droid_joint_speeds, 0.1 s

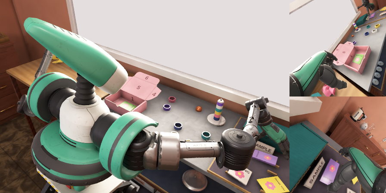R joints 98 56 -95 65 53 -90 100, 593 -536 883, 0 -4 -100, 2 -100 4, 96, tips 15 -18 120, 21 112 121, 4 112 122, -13 112 119, -28 109 99. L joints 0 53 56 121 97 -94 -23, 381 402 1043, 22 -15 -96, -79 56 -26, 55, tips 15 1 125, 15 -94 126, 6 -44 75, -10 -40 66, -22 -39 59. Torso joints 202. Base. Camera -261 -506 1590, 65 52 -56, 62 -78 0

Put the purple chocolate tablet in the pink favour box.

[0.00, -0.12, -0.43, -0.12, 0.07, 0.22, 0.26, 0.00, 0.000, 0.000, 0.000, 0.000, 0.000, 0.000, 0.000, 0.000, 0.000, 0.000, 0.000, 0.000, 0.000, 0.000, 0.000, 0.00, 0.00, -0.01, 0.00, 0.00, 0.01, 0.00, 0.43, 0.000, 0.000, 0.000, 0.000, 0.000, 0.000, 0.000, 0.000, 0.000, 0.000, 0.000, 0.000, 0.000, 0.000, 0.000, 0.001, 0.000, 0.000, 0.00]
